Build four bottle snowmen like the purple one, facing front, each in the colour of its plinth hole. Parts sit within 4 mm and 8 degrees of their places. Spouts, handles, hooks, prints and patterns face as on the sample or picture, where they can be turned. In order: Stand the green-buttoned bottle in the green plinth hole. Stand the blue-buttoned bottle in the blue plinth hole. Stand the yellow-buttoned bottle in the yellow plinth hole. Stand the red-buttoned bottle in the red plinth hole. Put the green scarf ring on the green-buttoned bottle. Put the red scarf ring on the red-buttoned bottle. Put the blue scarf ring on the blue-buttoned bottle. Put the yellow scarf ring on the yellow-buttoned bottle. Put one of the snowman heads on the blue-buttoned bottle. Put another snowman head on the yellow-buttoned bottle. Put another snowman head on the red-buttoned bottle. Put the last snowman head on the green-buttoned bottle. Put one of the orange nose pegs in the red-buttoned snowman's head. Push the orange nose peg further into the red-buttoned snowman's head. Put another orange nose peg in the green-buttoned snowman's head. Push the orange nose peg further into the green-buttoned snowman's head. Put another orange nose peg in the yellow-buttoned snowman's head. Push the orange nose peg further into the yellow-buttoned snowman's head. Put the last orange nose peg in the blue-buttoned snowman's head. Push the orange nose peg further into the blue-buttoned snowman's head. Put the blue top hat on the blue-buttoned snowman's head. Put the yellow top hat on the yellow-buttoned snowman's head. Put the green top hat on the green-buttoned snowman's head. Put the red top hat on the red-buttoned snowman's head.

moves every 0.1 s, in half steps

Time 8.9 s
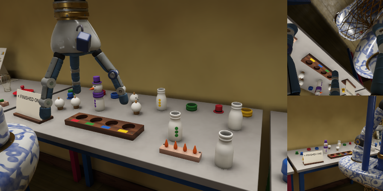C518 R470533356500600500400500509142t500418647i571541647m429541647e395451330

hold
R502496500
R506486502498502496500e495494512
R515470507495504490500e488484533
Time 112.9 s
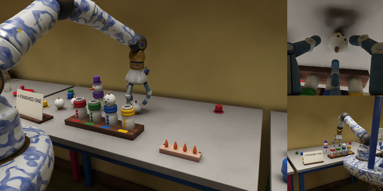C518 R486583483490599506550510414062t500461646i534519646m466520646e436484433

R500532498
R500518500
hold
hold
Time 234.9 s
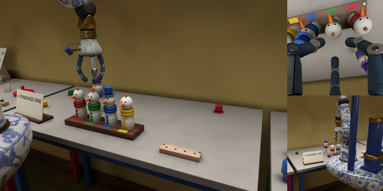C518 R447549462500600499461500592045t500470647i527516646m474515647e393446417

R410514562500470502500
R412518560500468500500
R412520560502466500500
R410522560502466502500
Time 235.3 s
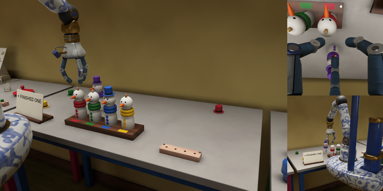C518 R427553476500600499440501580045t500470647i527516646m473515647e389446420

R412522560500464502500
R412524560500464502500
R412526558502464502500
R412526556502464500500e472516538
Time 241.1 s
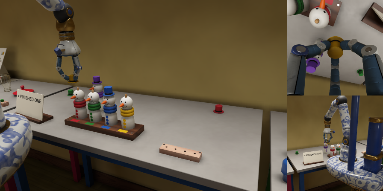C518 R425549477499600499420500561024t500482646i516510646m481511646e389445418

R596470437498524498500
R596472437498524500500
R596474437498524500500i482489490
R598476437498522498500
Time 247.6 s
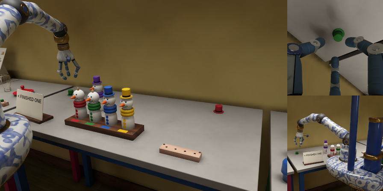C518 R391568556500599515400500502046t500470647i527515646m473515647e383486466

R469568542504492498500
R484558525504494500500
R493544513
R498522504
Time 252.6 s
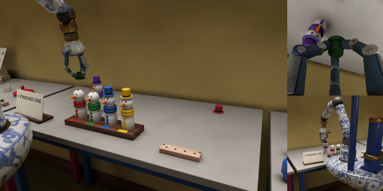C518 R427550493506599511419499559024t500482646i518511646m483510646e387449427

R558472404496528500500
R558474404496528500500
R558478402498524498500
R558484404498520498500
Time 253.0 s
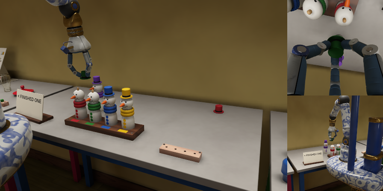C518 R439545471508599509432499573024t500482646i518511646m483510646e389444413

R554494410498516500500
R547506425498512500500
R531520450498508498500
R516528473t500514494i484490491m517490491
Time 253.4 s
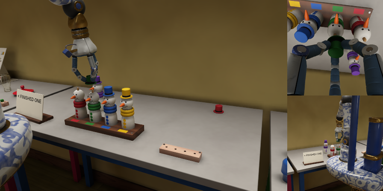C518 R448548457509599507438500578024t500482646i518511646m483510646e390443407

R507518491t500512494i486491492m515492492
R502506498t500511495i487491493m514492493
hold
Ri486491493
hold
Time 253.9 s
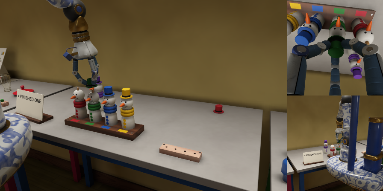C518 R448550457509599507438501578024t500482646i519511646m483510646e391443408

R502502500
R502508500
R500510500
R500510500
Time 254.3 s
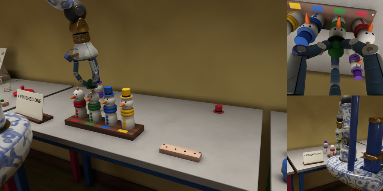C518 R448551457509599507438501578024t500482646i519511646m483510646e391443409

R500512500
R500512500
R500512500
R500512500500500498500
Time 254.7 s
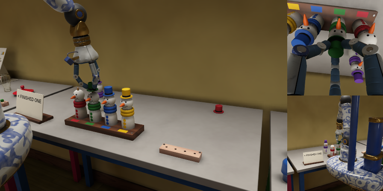C518 R448554457509599507438501579024t500482646i519511646m483510646e392444411

R500510500
R502506500
R502504498
R500504500
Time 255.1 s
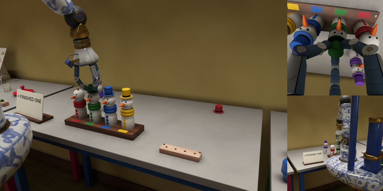C518 R449555457510599507438501579024t500482646i519511646m483510646e392444412

R500502500
hold
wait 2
Rt500506498i492496497m507495497
Rt500499500i499500500m501500500
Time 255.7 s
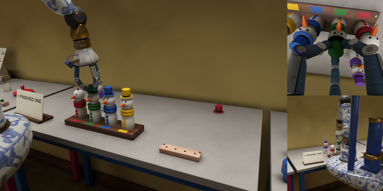C518 R449556457510599507438501579025t500482647i519511646m482510646e392444412

Ri501500500m499500500
Rt500499500i502501500m499501500
Rt500499499m499501499
R500496500t500498499i502501499m498501499
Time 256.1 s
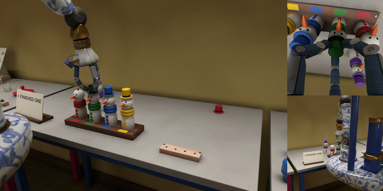C518 R449556457510599507438501579029t500479647i521512647m481511647e392444412

R502474502t500490500i507504500m493504500
R509452507
R530448526498502502500i504502500
R555458548498504504500
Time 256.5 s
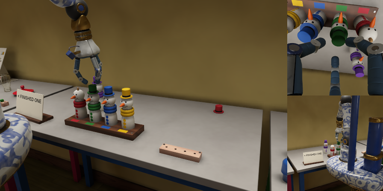C518 R452547459510599506438501579045t500470647i527516647m474515647e392444411

R575490565498506504500e534532590
R581520569498506504500
R581540571498506504500
R581550569498506504500
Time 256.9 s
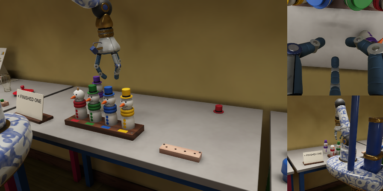C518 R468550474506600504442500581045t500470647i527515646m474515647e402454431

R577556567498506504500
R574558563498508504500
R574564561498508504500
R570570559498506504500
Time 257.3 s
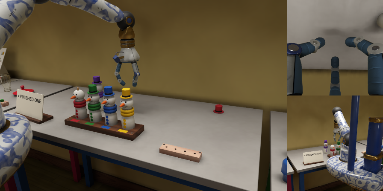C518 R485562487501600500446500584045t500470647i527515646m474515647e419473447

R558572550500506502500
R545570539500504500500
R528558524
R515544513
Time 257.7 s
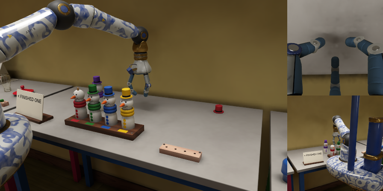C518 R494577496499600499449501586045t500470647i527515646m474515647e430492452

R506522504
hold
R500500500
hold
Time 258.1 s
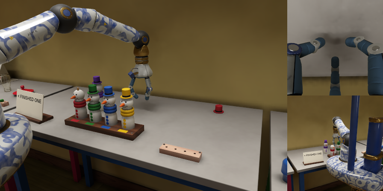C518 R495580497500600500449500586045t500470647i527515646m474515647e431494453

hold
B500496500
B499490500
B498483500
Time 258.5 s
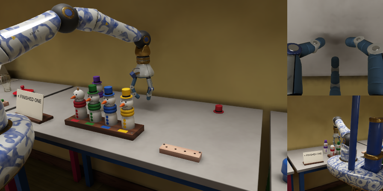C518 R498580496500600500449500586045t500470647i527515646m474515647e433494452

B498476500
B498470500
B497464500
B496459500
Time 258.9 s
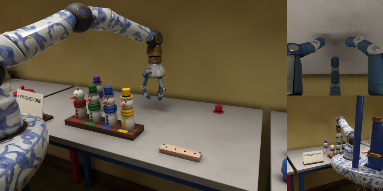C518 R512580494500600500449500586045t500470647i527515646m474515647e445494450

B496456500
B496453500
B496450500
B496448500
